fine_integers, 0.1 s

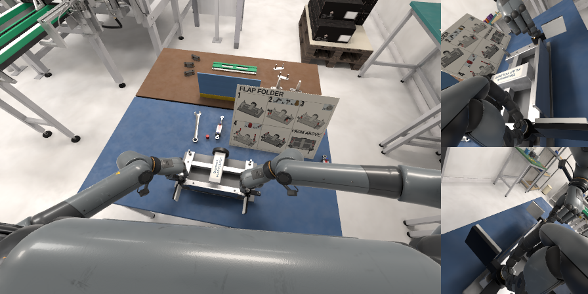R 330 -90 88, 0 4 -100, -18 98 4, 0, tips 14 35 123, 25 60 124, 6 44 68, -13 40 60. L 360 189 88, 3 -4 -100, -44 90 -5, 1, tips 13 -34 122, 25 -58 124, 6 -44 68, -13 -41 60. Base. Head 4 60. Camera 115 6 778, 50 3 -87, 7 -100 0
32955,-9006,8850,-2765,31252,664,33,1389,3501,12266,2467,5994,12440,560,4375,6795,-1324,4018,6000,36043,18866,8831,-7067,30393,-781,63,1298,-3382,12245,2452,-5828,12419,560,-4361,6778,-1330,-4072,5959,0,0,0,687,10478

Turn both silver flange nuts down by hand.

32991,-9096,8841,2290,31219,782,0,2095,5812,11349,2269,3614,11343,560,4375,6495,-1324,4118,5800,36215,18869,8821,-2241,31290,-804,0,2028,-5688,11347,2288,-3516,11349,560,-4361,6542,-1328,-4170,5755,8,-1,3,693,10475
